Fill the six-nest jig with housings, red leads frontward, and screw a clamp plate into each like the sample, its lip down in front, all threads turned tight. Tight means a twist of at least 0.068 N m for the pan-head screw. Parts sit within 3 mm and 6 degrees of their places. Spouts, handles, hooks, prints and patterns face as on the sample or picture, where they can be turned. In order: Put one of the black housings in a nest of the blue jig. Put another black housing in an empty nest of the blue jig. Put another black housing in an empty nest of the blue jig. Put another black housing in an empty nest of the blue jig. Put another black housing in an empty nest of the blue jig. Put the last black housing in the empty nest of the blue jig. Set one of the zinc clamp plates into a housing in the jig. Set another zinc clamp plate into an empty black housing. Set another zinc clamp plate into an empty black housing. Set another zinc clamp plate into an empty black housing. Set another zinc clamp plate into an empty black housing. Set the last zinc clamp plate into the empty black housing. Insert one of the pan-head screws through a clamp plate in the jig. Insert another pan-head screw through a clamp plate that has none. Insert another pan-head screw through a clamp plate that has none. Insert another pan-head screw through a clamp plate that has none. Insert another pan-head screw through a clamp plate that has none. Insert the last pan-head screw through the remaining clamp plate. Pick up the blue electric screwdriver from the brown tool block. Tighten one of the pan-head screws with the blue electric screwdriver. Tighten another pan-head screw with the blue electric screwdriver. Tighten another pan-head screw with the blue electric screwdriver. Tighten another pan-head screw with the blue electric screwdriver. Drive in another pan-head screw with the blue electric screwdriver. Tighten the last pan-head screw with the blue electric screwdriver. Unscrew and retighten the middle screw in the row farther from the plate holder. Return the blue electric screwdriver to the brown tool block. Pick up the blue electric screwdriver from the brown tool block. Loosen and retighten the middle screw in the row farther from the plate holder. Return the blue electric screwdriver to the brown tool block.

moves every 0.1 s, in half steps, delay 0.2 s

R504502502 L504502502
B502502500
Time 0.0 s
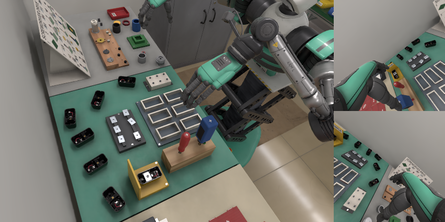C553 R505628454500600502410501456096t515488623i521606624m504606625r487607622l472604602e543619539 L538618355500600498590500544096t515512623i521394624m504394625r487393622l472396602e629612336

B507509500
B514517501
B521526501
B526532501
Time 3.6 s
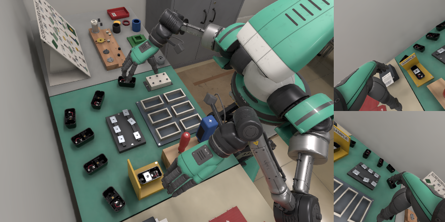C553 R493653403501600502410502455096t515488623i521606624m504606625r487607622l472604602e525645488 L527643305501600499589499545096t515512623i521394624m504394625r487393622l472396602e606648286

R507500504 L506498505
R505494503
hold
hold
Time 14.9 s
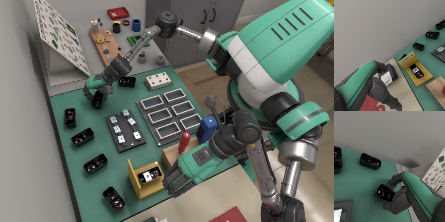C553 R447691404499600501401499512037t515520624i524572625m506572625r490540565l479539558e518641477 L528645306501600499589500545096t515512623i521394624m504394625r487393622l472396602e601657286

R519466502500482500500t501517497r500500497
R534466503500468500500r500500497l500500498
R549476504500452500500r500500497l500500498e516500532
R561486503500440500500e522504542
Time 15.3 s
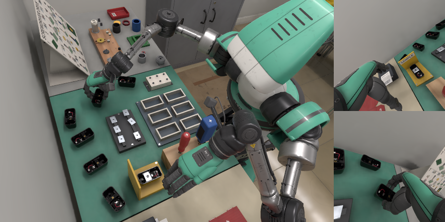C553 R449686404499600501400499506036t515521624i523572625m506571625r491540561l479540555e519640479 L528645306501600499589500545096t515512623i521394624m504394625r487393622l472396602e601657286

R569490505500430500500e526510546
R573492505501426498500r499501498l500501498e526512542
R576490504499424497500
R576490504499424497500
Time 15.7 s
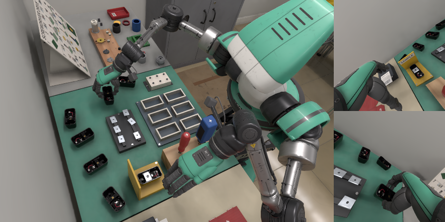C553 R461683404498600501406499465036t515521624i523571625m506571625r491540559l479540553e525641491 L528645306501600499589500545096t515512623i521394624m504394625r487393622l472396602e601657286

R576492504498424499500
R574490503498424499500r500502499l500501499
R574490503501424498500
R574490503501424498500
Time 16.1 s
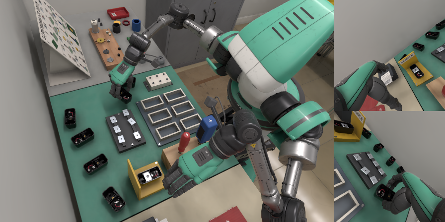C553 R476680405499600500439499420036t515521624i523571625m506571625r490541557l479541551e532644500 L528645306501600499589500545096t515512623i521394624m504394625r487393622l472396602e601656286

R576492504501424498500
R574492503501426498500
R570492503501428498500e477492478
R564494502502436496500
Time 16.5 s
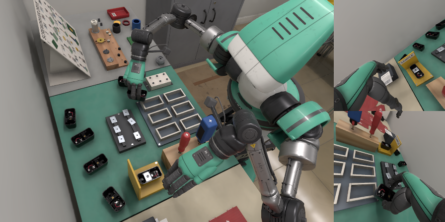C553 R492678405499600500491500400036t515521624i523571625m506571625r490542556l478542550e535645503 L528645306501600499589500545096t515512623i521394624m504394625r487393622l472396602e601656286

R550498502501450498500
R535506501501466498500
R520514501501482498500
R511516501
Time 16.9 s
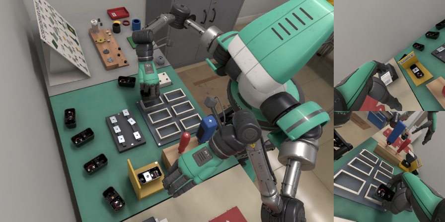C553 R504677406499600500536500407036t515521624i523571625m506571625r490542556l478542550e533644501 L528645306501600499589500545096t515512623i521394624m504394625r487393622l472396602e601657286

R504512502
hold
hold
hold
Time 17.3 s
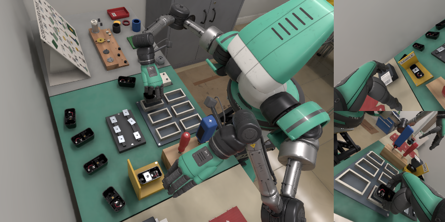C553 R507680406500600500543500410036t515521624i523571625m506571625r490542556l478542550e533645501 L528645306501600499589500545096t515512623i521394624m504394625r487393622l472396602e601657286

hold
R503510499497496501500
R502522496
R502534496499496502500
R503538499
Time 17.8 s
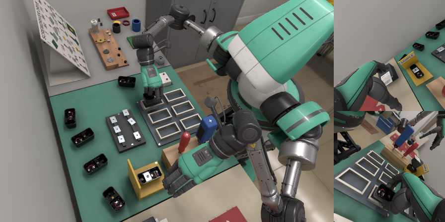C553 R507681405500600499545500410036t515521624i523571625m506571625r490542556l478542550e533645501 L528645306501600499589500545096t515512623i521394624m504394625r487393622l472396602e601656286

R504530500
R504520502t500517496
R502510501
hold
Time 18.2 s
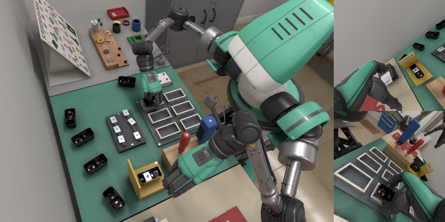C553 R507688405499600499546500411036t515521624i523571625m506571625r490542556l478542550e533647501 L528645306501600499589500545096t515512623i521394624m504394625r487393622l472396602e601657286

hold
Rt500513497i500494499m500494498
Rt500504500i500498500m500498500
Rt500499500i500501500m500501500
Rt500499500i500502500
Rt500499500i500502500m500502500
